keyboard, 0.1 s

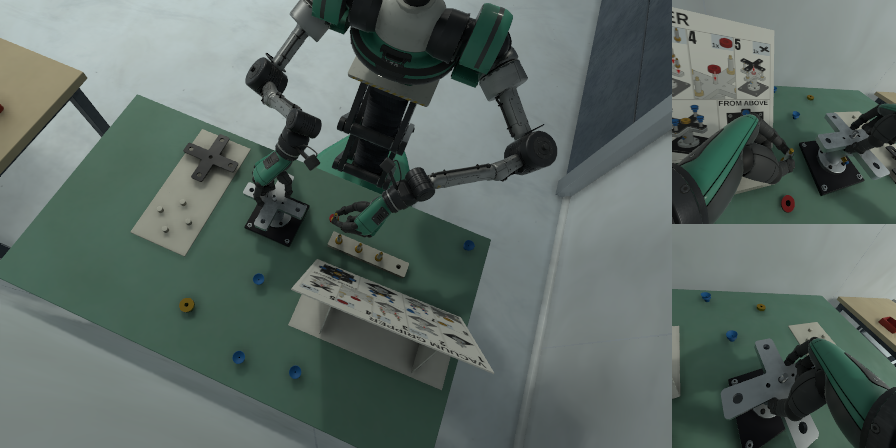R -94 884 421, 9 96 -28, -93 -2 -37, 34, tips 15 13 124, 15 79 125, 7 45 63, -10 43 56, -22 41 51. L 71 878 373, -69 67 28, 37 0 93, 1, tips 15 -35 124, 16 -58 126, 6 -45 65, -10 -42 58, -22 -41 52. Base. Camera 1004, 7 92 37, 100 -8 0

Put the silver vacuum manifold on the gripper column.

R> d1 f1 x15 L> x1
